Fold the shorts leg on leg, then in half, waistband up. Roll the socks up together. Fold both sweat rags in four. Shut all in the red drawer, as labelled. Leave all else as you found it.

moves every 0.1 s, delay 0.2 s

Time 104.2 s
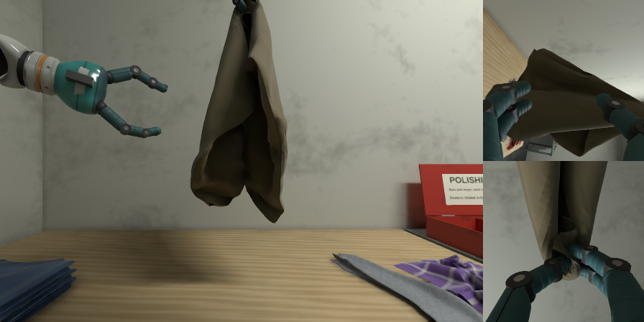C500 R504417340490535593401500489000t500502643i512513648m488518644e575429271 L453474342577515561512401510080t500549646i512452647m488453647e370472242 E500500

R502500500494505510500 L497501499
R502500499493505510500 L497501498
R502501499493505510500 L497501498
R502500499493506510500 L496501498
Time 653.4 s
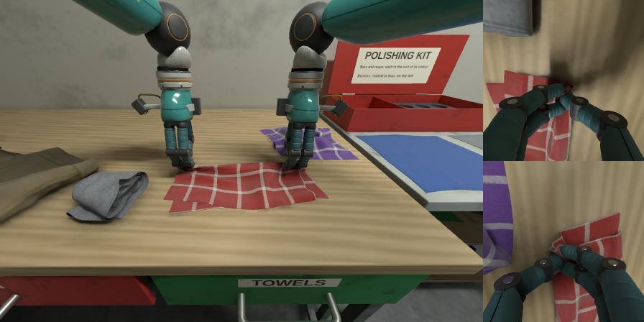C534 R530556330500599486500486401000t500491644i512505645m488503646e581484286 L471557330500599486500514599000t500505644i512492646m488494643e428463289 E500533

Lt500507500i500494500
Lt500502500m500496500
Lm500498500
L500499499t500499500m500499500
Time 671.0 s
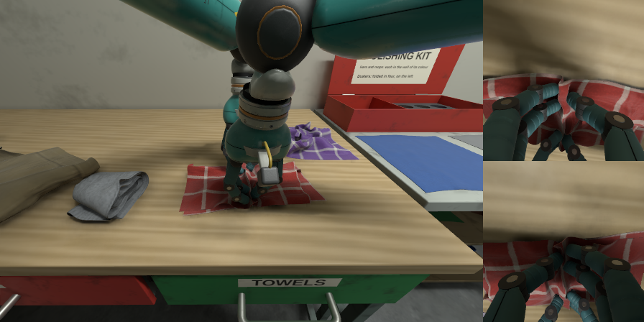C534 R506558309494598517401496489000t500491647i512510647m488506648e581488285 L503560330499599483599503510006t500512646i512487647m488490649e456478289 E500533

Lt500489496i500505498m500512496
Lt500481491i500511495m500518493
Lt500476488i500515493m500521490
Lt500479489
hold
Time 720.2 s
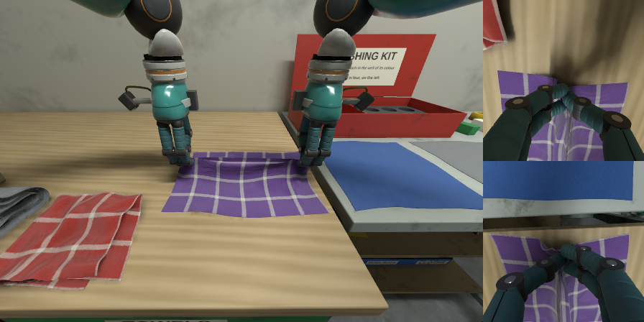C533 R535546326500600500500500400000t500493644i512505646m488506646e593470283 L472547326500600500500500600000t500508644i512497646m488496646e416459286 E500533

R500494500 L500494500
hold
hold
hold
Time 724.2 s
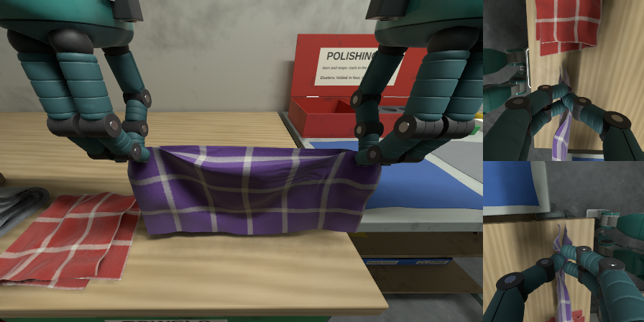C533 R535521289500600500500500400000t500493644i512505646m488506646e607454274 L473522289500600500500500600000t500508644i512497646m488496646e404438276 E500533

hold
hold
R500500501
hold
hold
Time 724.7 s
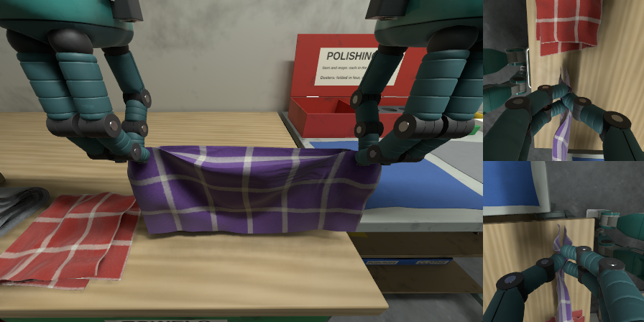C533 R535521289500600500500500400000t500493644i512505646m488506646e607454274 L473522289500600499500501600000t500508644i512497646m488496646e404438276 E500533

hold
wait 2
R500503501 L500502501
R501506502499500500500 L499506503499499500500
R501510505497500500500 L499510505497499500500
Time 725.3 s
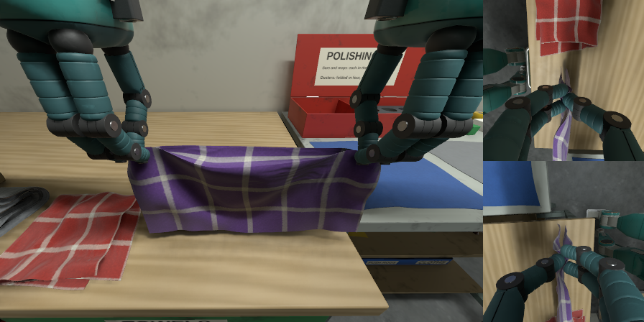C533 R535521289500600500500500400000t500493644i512505646m488506646e607454274 L473522289500600499500501600000t500508644i512497646m488496646e404438276 E500533

R500512507496500500500 L499512507496500500500
R500512508496500500500 L499512509496501500500
R500510510496500500500 L499510510496500500500
R500509511495500500500 L500509511495500500500
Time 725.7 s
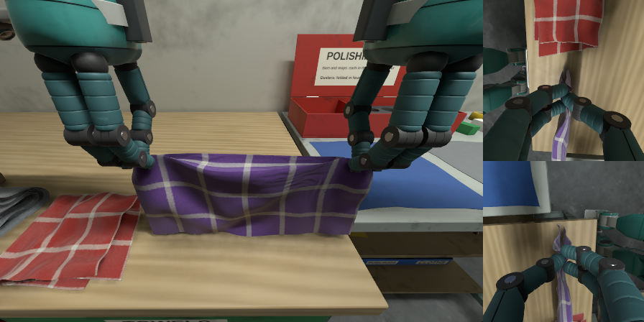C533 R535525291500600496500496400000t500493644i512505646m488506646e606456275 L473525291500600496500504600000t500508644i512497646m488496646e404441277 E500533

R500508512495500500500 L500508512494500500500
R501508513495500500500 L500508513494500500500
R500508513495500500500 L500508513495500500500
R500509512495500500500 L500509512496500500500
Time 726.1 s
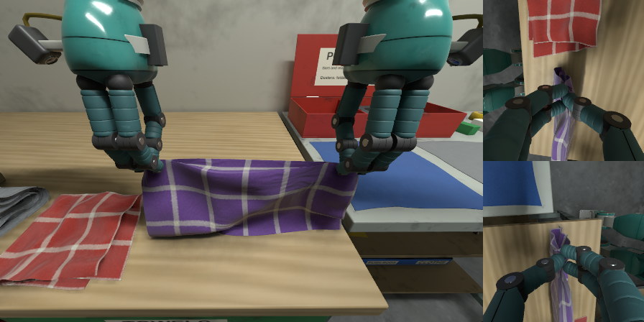C533 R535529296500599489500489401000t500493644i512505646m488506646e604460277 L473530296500599488500512599000t500508644i512497646m488496646e406446280 E500533

R500509512496500500500 L500509512496500500500
R500509512496500500500 L500509511496500500500
R500509512496500500500 L499509511496500500500
R500510512497500500500e491504505 L499509512497500500500
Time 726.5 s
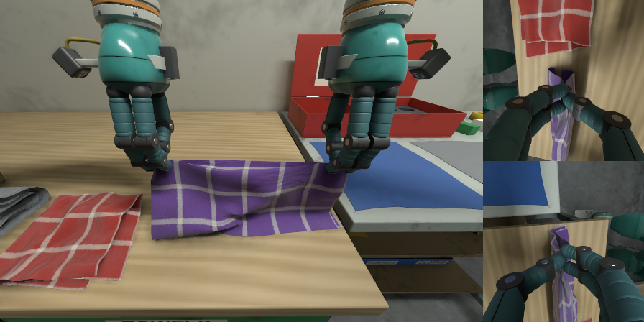C533 R535532301500598481500481402000t500493644i512505646m488506646e601463279 L473533301500598481500519598000t500508644i512497646m488496646e409450282 E500533

R500510512497500500500 L500509512497500500500
R500509511497500500500 L500510511496500500500
R501510511496500500500 L500510511496500500500
R501510511 L500510511497500500500
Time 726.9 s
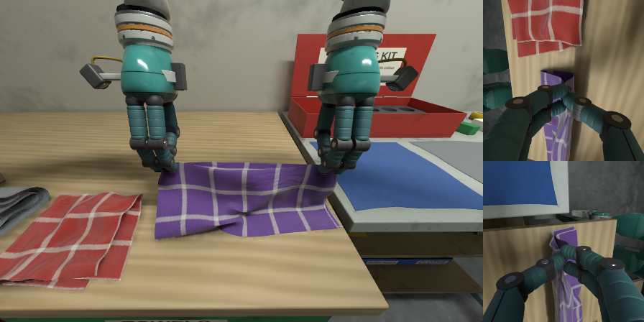C533 R535537307500597475500475403000t500493644i512504646m488506646e596467282 L473538307500597475500525597000t500508644i512497646m488496646e413456285 E500533

R500510511498500499500 L499510511
R500510510 L500510510499500500500
R500510510 L499510510
R500510511500500500500 L500510510
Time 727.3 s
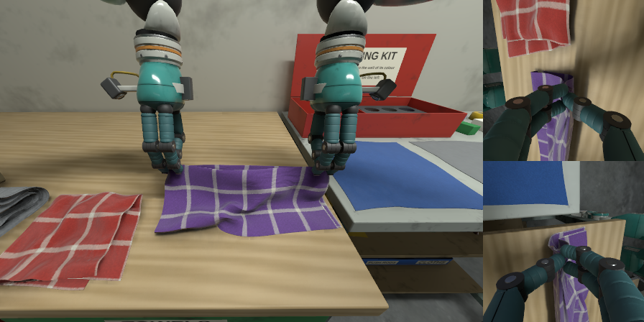C533 R535541311500596470500470404000t500493644i512504646m488506646e591470284 L473542311500596471500529596000t500508644i512497646m488496646e417460286 E500533

R500510511 L500510511
R500510510 L500510510
R500510510501500500500 L499510510
R500511510502500500500 L499510510502500500500
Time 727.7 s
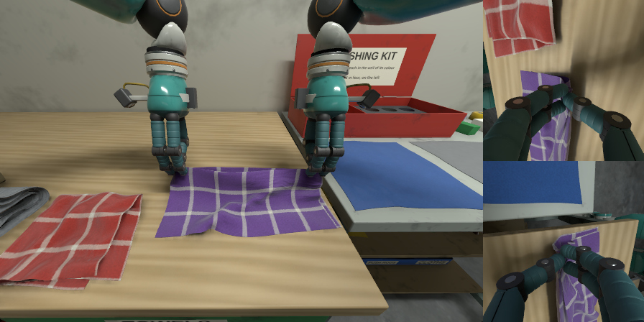C533 R535545315500595470500470405000t500493644i512504646m488506646e589472285 L473546315500595470500530595000t500508644i512497646m488496646e420463287 E500533

R501510509503500500500 L500510510503500500500
R500508508504500500500 L500508508503500500500
R500505506 L500506505503500500500
R500503503 L500503503
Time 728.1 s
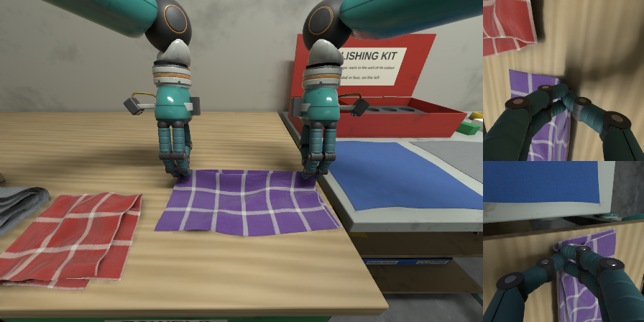C533 R535550320500596472500472404000t500493644i512504646m488506646e586475285 L473550320500596472500528596000t500508644i512497646m488496646e422466288 E500533

hold
L500500500
hold
Ri500485492m500486493 Li500516492m500515492
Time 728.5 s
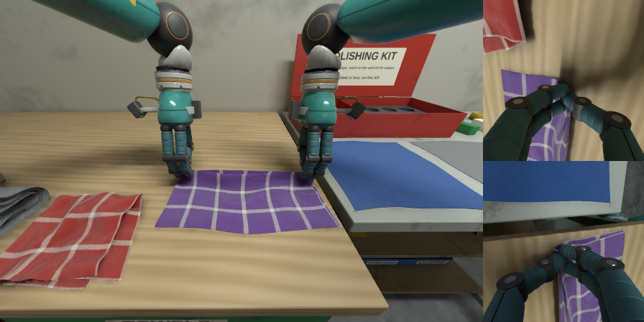C533 R535551321500597474500474403000t500493644i512504646m488506646e586476285 L473552321500597475500525597000t500508644i512497646m488496646e423467288 E500533

R500501500501500500500t500508495i500494496m500495496 L500501500t500491495i500506496m500506496
R500502501502500500500t500490500i500512500m500511500 L500503501501500500500t500509500i500487500m500488500
R500503501502500501500t500477502i500524501m500522501 L500503502502500500500t500522501i500474500m500476500
R500502501502500501500t500474502i500526501m500524501 L501502502t500525502i500474501m500474501
R500501502t500483502i500518501m500516501 L501501502501500500500t500517501m500482501
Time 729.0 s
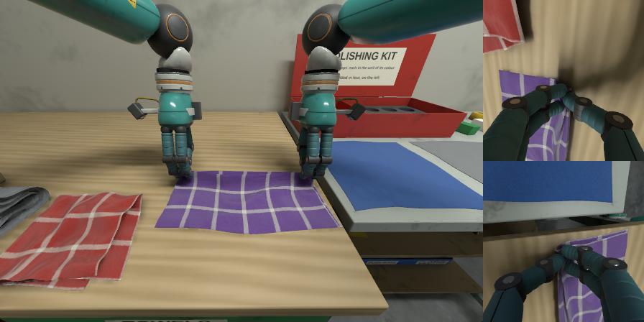C533 R535552322500597476500476403002t500490643i512508645m488510645e586476285 L473553322500597476500524597001t500511644i512493646m488492646e422467288 E500533

R500500503501501500500t500493500i500508500 L500501502501500501500t500506500
Ri500502500 L499500502
R500500503501500500500 L500499502501500500500
R500500503 L500499503
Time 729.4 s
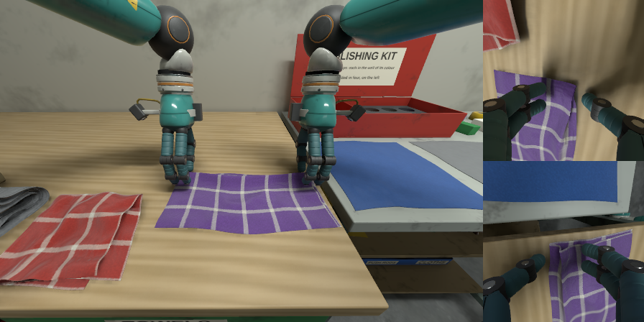C533 R535552323500598478499478402044t500469646i512530647m488530646e587476285 L473553323499597477500523597044t500531646i512470647m488470647e423467288 E500533

R500499503 L500500503
R500499503 L500500503501500500500
R500499503501500500500 L500499503
L500499503
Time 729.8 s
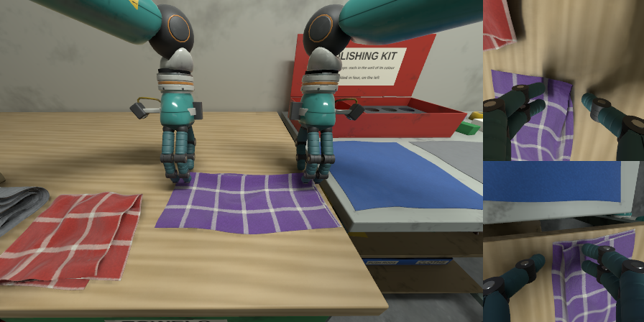C533 R535552324500598479499479402044t500469645i512530647m488530647e586476285 L473553324500598478500522598044t500531645i512470647m488470647e423467288 E500533

R500500501
hold
hold
R500495501501500500500 L500495500501500500500
R500490502502500500500e502490501 L500490501503500500500e496488499
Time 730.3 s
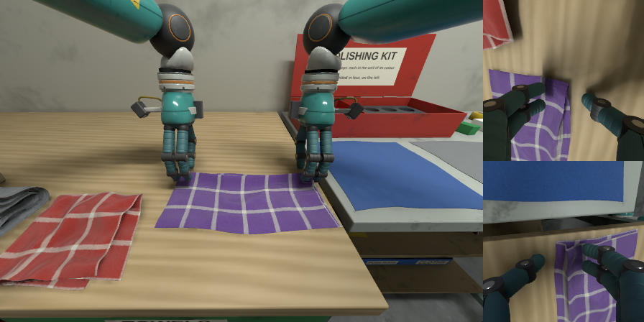C533 R535552325500598480499480402044t500469645i512530647m488530647e586476285 L473553325500598479500521598044t500531645i512470647m488470647e424467288 E500533

R500485502504500500500 L500485502504500500500
R499483501505500499500 L500483502505501499500
R499484500505505499500 L500483501506505499500
R498485498505510499500 L502484500506510499500
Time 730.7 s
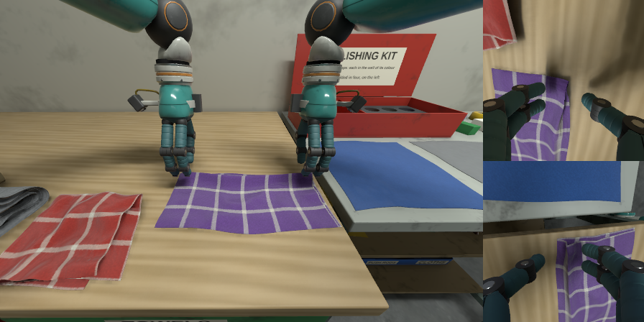C533 R535548325500599483500483401044t500469645i512530647m488530647e587472285 L473549325500598482500518598044t500531645i512470647m488470647e422463288 E500533

R496488494505512499500 L503486499505512499500
R495488491505513499500 L505487498505513499500
R493489488505514499500 L505489498505514499500
R492491486505513499500 L506490497505513499500
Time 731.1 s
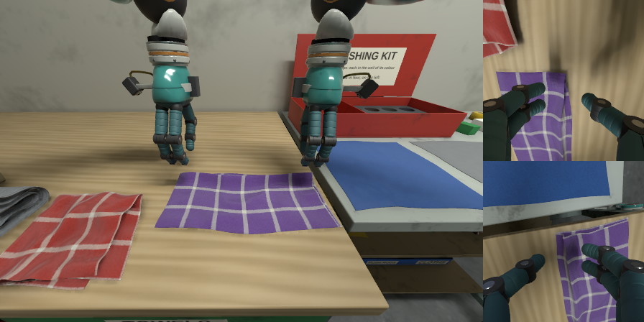C533 R534542325500600491488491401044t500469645i512530647m488530647e591468284 L474542325500600491512509599044t500531645i512470647m488470647e419457287 E500533

R493494487504510500500 L506492497504511500500
R495496490503508500500 L505495498503508500500
R497498495 L503498499
hold
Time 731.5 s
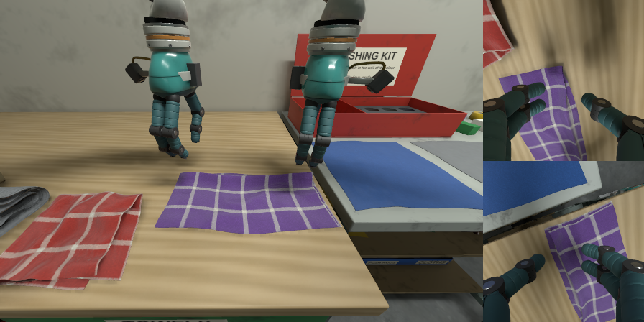C533 R531537319500600499468499405044t500469645i512530647m488530647e594464283 L476538324500600499532501595044t500531645i512470647m488470647e418454286 E500533

L499500500500500500500
R500500500500500500500
hold
R500500499 L501500500
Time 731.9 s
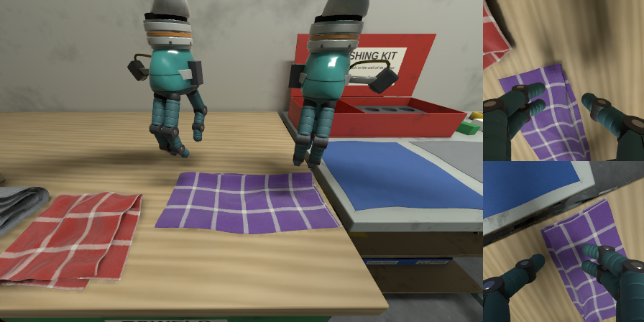C533 R530537318500600500466500406044t500469645i512530647m488530647e594464283 L477537324500600500534500594044t500531645i512470647m488470647e417453286 E500533

R500500494500503500500 L502500501500504500500
R499500489500508500500 L504500501499508499500
R497500483501512501500e506496497 L507501501499512499500
R496501479501515502500e507495496 L510502501499515499500
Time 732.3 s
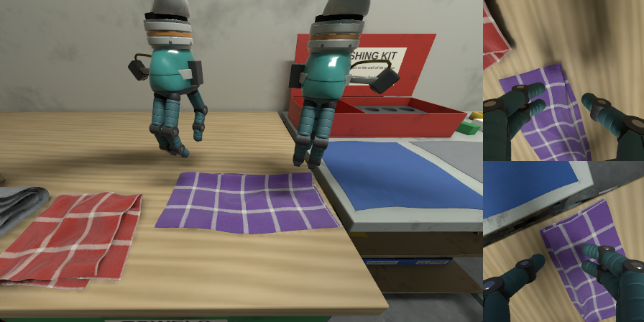C533 R530537317500600500464500407044t500469645i512530647m488530647e595464282 L477537324500600500536500593044t500531645i512470647m488470647e418454286 E500533

R495501478501517502500 L511502501499517498500
R493501479501518501500 L511502501498517498500
R492502480501517501500 L511503501498517498500
R491502482501517502500 L511503501499517498500
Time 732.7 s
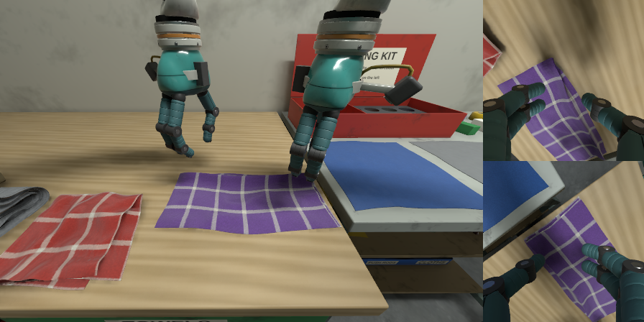C533 R529537309498600502445501417044t500469645i512530647m488530647e597463281 L481538325502600498555500583044t500531645i512470647m488470647e420456287 E500533

R491502486501517502500 L511503501499517499500
R490502488501517501500 L512504500499517499500
R489502491501517501500 L512504500499517499500
R488502493500517501500 L513503500499517499500
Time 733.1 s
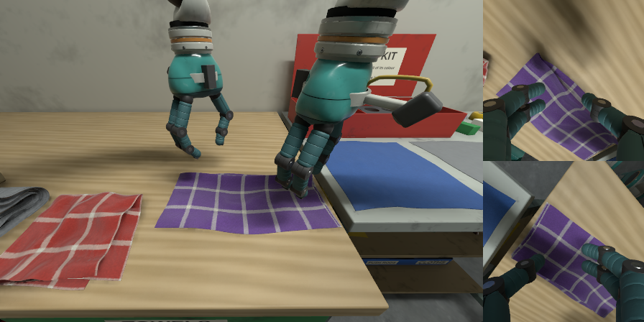C533 R525538301497600505425501434044t500469645i512530647m488530647e597464281 L486539325503600495575501566044t500531645i512470647m488470647e424459288 E500533

R486503494500517500500 L514503499500517499500
R484504494500518500500 L515504498500517500500
R482505494501518500500 L515505497500517500500
R481506495501517500500 L515505497499517500500
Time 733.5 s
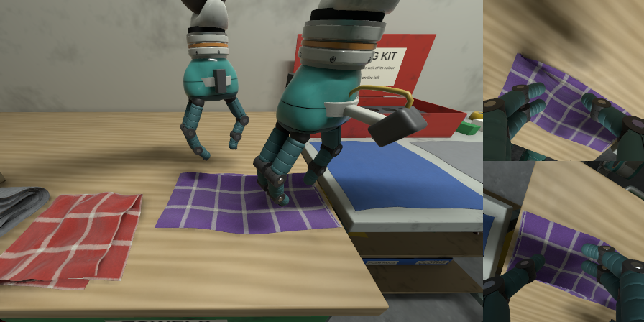C533 R519539298497600507411501455044t500469645i512530647m488530647e593465283 L491541325504600493589500545044t500531645i512470647m488470647e429461289 E500533

R480507496500517500500 L514506496499517500500
R480508497500517501500 L514507496500517500500
R481509498501516501500e479506506 L513509495500516500500
R483511499501514500500 L511510495500514500500
